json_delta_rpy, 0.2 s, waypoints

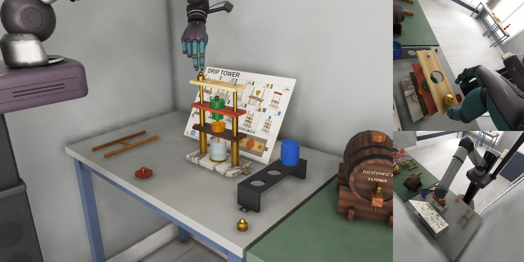R 544 -33 333, 0 -1 -100, -74 -67 0, 55, tips 15 12 124, 24 81 125, 7 81 125, -10 41 62, -22 40 56. Base. Camera -166 -886 526, 58 73 -36, 77 -64 -4

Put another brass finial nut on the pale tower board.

{"arm": {"position": {"x": -18.0, "y": -30.7, "z": 10.4}, "rotation": {"roll": 0.0, "pitch": 0.1, "yaw": 6.5}, "thumb": {"thumb_x": -0.4, "thumb_y": 0.1, "thumb_z": -0.1}, "index": {"index_x": 0.8, "index_y": -0.5, "index_z": 0.0}, "middle": {"middle_x": 0.0, "middle_y": -0.5, "middle_z": 0.0}, "ring": {"ring_x": 0.0, "ring_y": 0.3, "ring_z": 1.1}, "little": {"little_x": 0.4, "little_y": 0.3, "little_z": 1.0}}, "base": {"forward": 0.7, "left": 0.3, "turn_left": 0.0}}
